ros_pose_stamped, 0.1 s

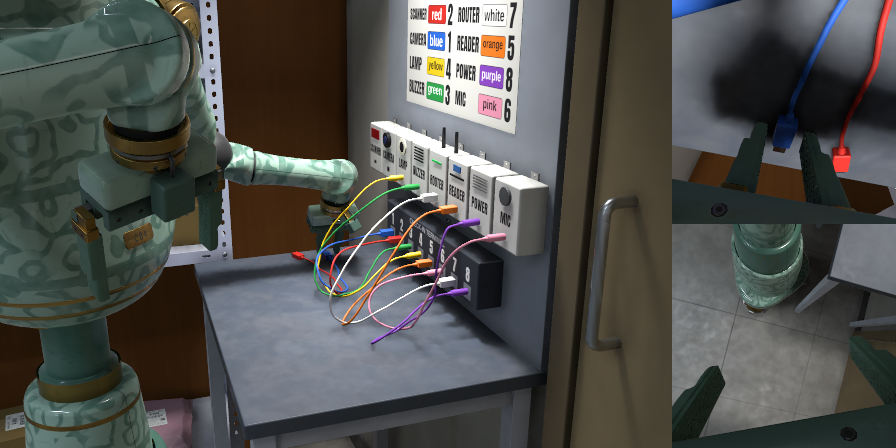R 358 -232 1165, -24 26 -93, 39 91 16, 110. L 130 679 846, -26 27 -93, -75 -66 2, 30. Base. Camera 766 -740 1394, -38 88 -30, 92 39 -2
right_pose: {position: {x: 0.3579, y: -0.2320, z: 1.1647}, orientation: {x: -0.186, y: -0.966, z: -0.108, w: 0.145}}
right_gripper: {position: 0.1100}
left_pose: {position: {x: 0.1302, y: 0.6788, z: 0.8457}, orientation: {x: -0.894, y: 0.405, z: 0.179, w: 0.073}}
left_gripper: {position: 0.0300}
base: {forward: 0.0000, left: 0.0000, turn_left: 0.000}

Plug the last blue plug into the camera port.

right_pose: {position: {x: 0.3576, y: -0.2324, z: 1.1648}, orientation: {x: -0.186, y: -0.966, z: -0.108, w: 0.144}}
left_pose: {position: {x: 0.1298, y: 0.6794, z: 0.8363}, orientation: {x: -0.893, y: 0.406, z: 0.178, w: 0.074}}
base: {forward: 0.0001, left: 0.0001, turn_left: 0.000}
